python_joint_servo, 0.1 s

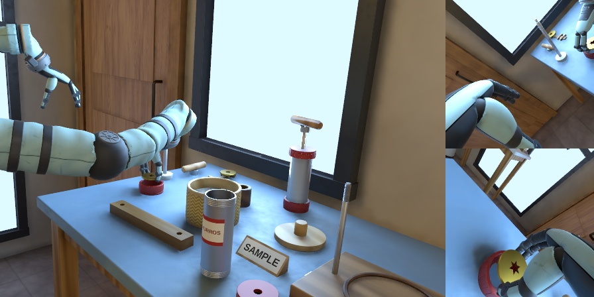R joints 80 38 -45 57 129 -97 -31, 627 -118 49, 0 0 -100, 0 100 0, 50, tips 13 8 105, 18 70 105, 3 70 106. L joints 112 72 -71 124 111 -102 110, 486 143 216, 0 0 -100, -100 0 0, 81, tips 13 10 103, 18 -89 104, 3 -90 105. Torso joints 182. Base. Camera 58 -967 387, 68 69 -24, 72 -69 7
right.servo_j([1.399, 0.670, -0.786, 1.001, 2.245, -1.687, -0.548])
right.gripper.move(0.050)
right.move_thumb(0.013, 0.008, 0.105)
right.move_index(0.018, 0.070, 0.105)
right.move_middle(0.003, 0.070, 0.106)
left.servo_j([1.952, 1.255, -1.237, 2.156, 1.936, -1.789, 1.926])
left.gripper.move(0.081)
left.move_thumb(0.013, 0.010, 0.103)
left.move_index(0.018, -0.089, 0.104)
left.move_middle(0.003, -0.090, 0.105)
torso.move(0.182)
base.move(0.000, 0.000, 0.000)

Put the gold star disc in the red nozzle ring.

right.servo_j([1.384, 0.671, -0.782, 1.013, 2.230, -1.670, -0.559])
right.gripper.move(0.034)
right.move_thumb(0.013, 0.016, 0.104)
right.move_index(0.018, 0.066, 0.105)
right.move_middle(0.004, 0.068, 0.105)
